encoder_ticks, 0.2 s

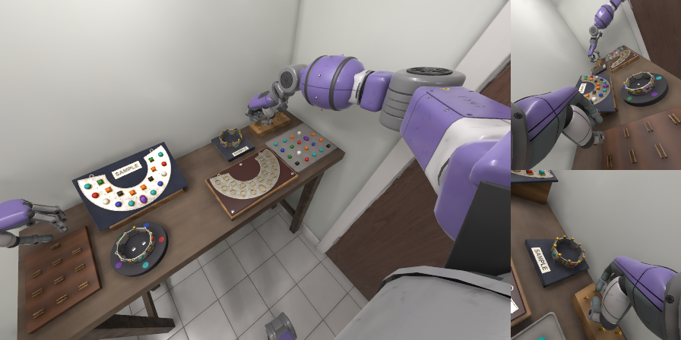R joints 91 56 -79 65 93 -39 -30, 621 -379 47, 7 -11 -99, 87 50 0, 4, tips 17 33 106, 18 61 108, 7 43 74, -10 40 66. L joints 83 58 -68 78 121 -56 -72, 538 244 74, 7 -19 -98, -31 93 -20, 16, tips 15 -31 124, 24 -61 125, 6 -62 125, -10 -40 66. Torso joints 431. Base. Head -34 52. Camera 149 -42 507, 51 -34 -79, -56 -83 0
3087,2689,1150,2791,3107,1603,1703,4,17,33,106,18,61,108,7,43,74,-10,40,66,2995,2707,1271,2932,3426,1408,1230,16,15,-31,124,24,-61,125,6,-62,125,-10,-40,66,431,0,0,2048,1663,2637

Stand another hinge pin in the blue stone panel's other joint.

3084,2687,1149,2789,3103,1608,1703,4,17,33,106,17,61,108,7,44,74,-10,40,66,2995,2706,1271,2931,3426,1408,1230,16,15,-31,124,24,-62,126,6,-62,125,-10,-40,66,431,0,0,2048,1664,2637
